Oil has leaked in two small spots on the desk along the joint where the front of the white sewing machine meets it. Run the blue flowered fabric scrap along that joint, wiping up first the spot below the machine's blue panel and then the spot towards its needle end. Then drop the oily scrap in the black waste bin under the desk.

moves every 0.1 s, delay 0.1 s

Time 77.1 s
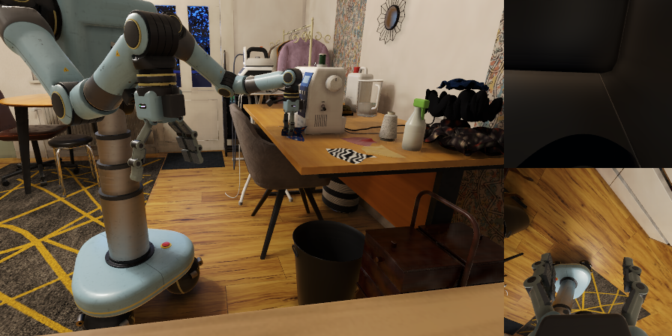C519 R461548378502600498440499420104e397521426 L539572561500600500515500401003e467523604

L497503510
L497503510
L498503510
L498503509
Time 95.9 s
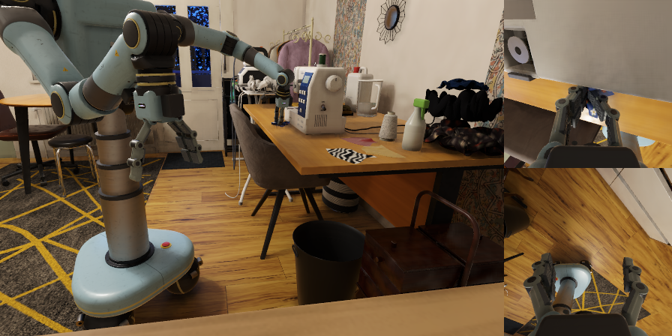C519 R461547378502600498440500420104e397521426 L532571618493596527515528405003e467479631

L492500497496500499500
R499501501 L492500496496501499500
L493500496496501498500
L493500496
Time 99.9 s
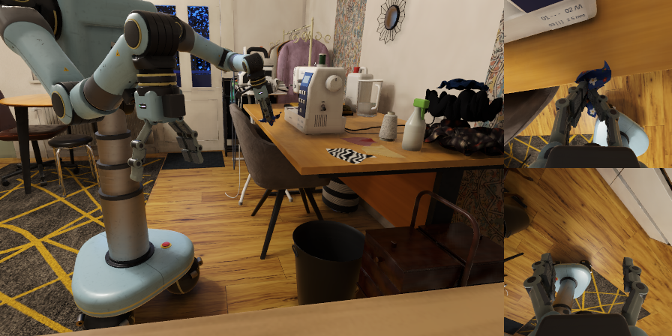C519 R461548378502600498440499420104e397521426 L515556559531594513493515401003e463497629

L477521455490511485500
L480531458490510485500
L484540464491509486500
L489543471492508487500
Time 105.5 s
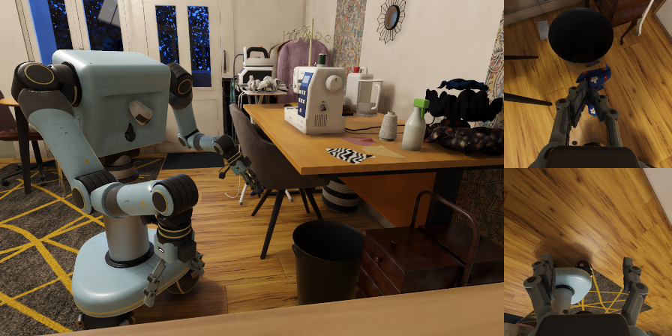C519 R457616381488599508440499420104e399576425 L504623532559579482472499404002e421586608

hold
hold
hold
hold
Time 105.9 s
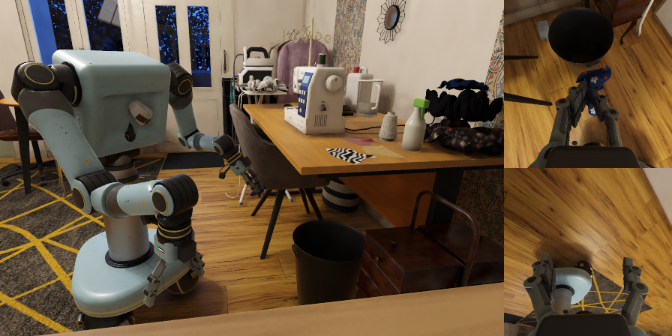C519 R457616381488599508440499420104e399576425 L504623532559579482472499404002e421586608

hold
hold
hold
hold
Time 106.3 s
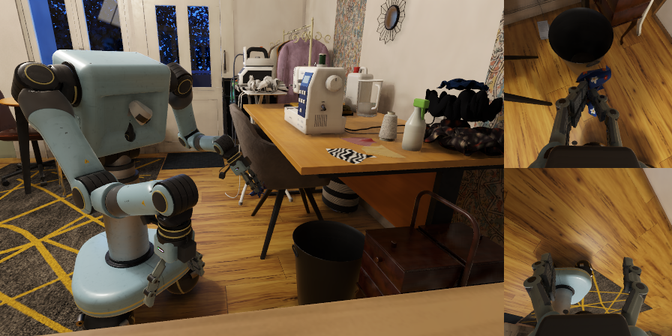C519 R457616381488599508440499420104e399576425 L504623532559579482472499404002e421586608

hold
hold
hold
hold
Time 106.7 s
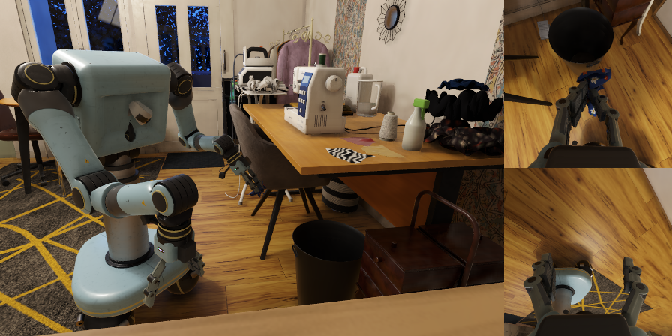C519 R457616381488599508440499420104e399576425 L504623532559579482472499404002e421586608

hold
hold
hold
hold
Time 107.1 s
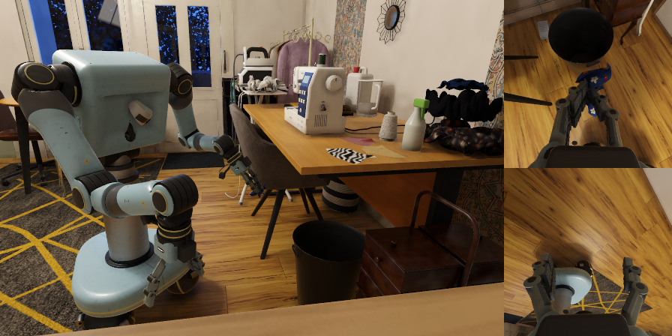C519 R457616381488599508440499420104e399576425 L504623532559579482472499404002e421586608

hold
hold
hold
hold
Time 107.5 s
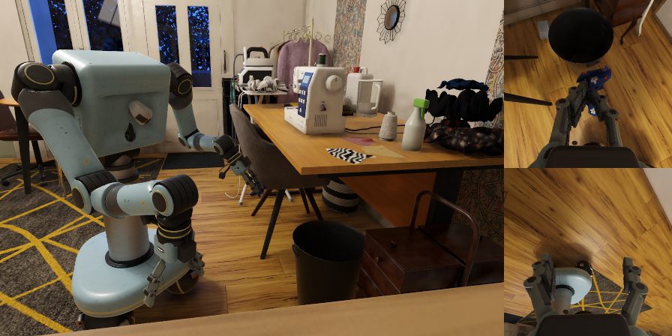C519 R457616381488599508440499420104e399576425 L504623532559579482472499404002e421586608

hold
hold
hold
hold
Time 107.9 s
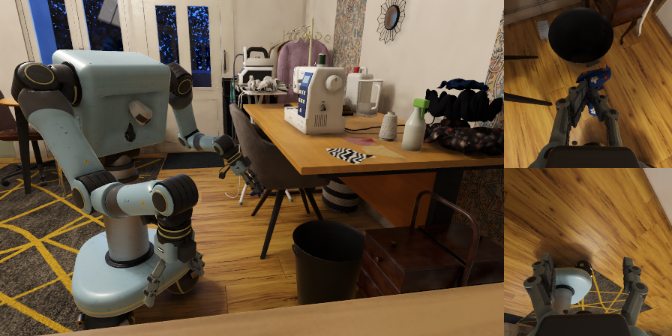C519 R457616381488599508440499420104e399576425 L504623532559579482472499404002e421586608

hold
hold
hold
hold
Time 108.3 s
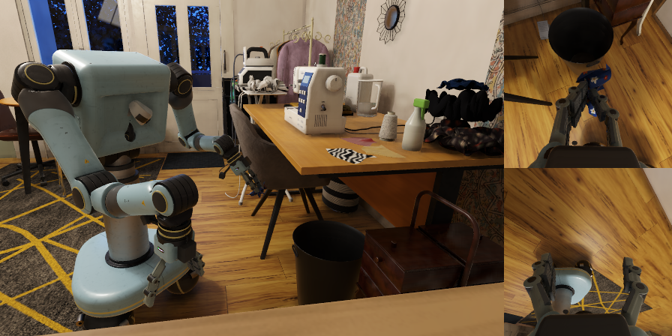C519 R457616381488599508440499420104e399576425 L504623532559579482472499404002e421586608

hold
hold
hold
hold
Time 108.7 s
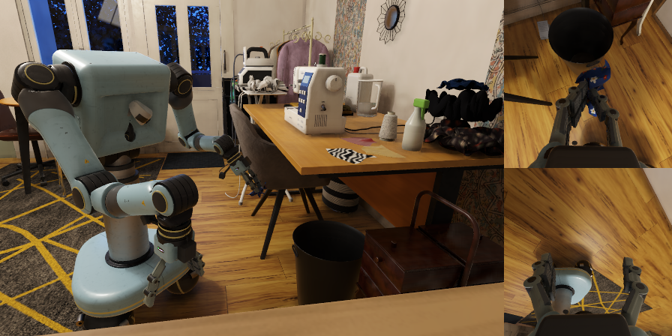C519 R457616381488599508440499420104e399576425 L504623532559579482472499404002e421586608

hold
hold
hold
hold
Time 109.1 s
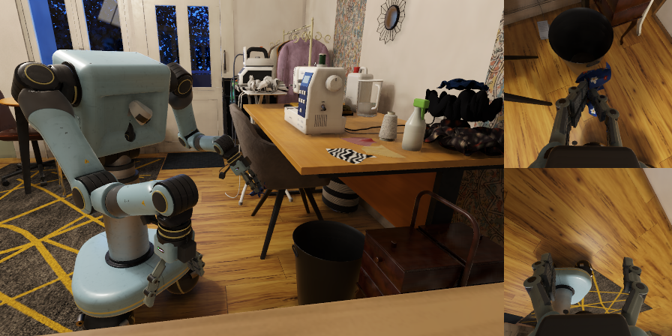C519 R457616381488599508440499420104e399576425 L504623532559579482472499404002e421586608

hold
hold
hold
L508504501
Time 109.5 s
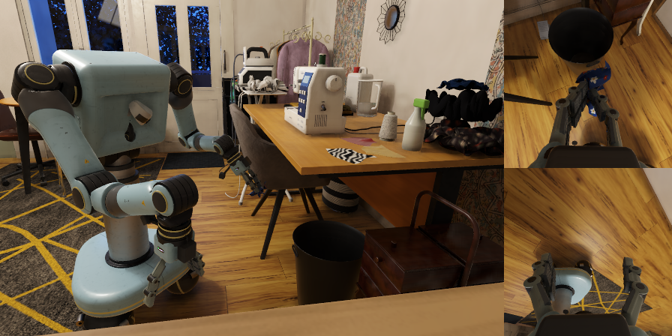C519 R457616381488599508440499420104e399576425 L504623532559579482472499404002e421586608

L517508499500500499500
L529514497
L537518496499500498500
L544521495
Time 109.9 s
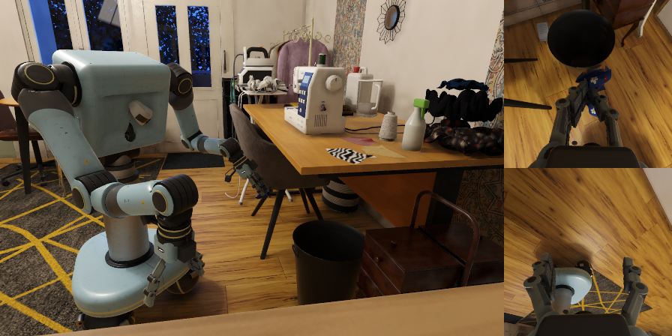C519 R457616381488599508440499420104e399576425 L513627531560578482472500404002e425588605

L546522495499500497500
L547522494500500497500
L547522494500499497500
L547521493499499497500
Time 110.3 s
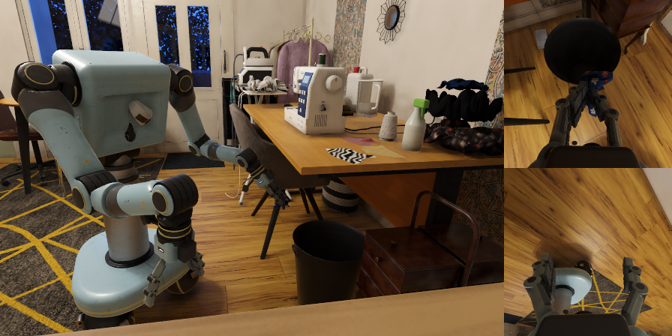C519 R457616381488599508440499420104e399576425 L532637528562576482472500404002e435591596

L546521493
L546522494499500498500
L546522494500500497500
L546522494500500497500
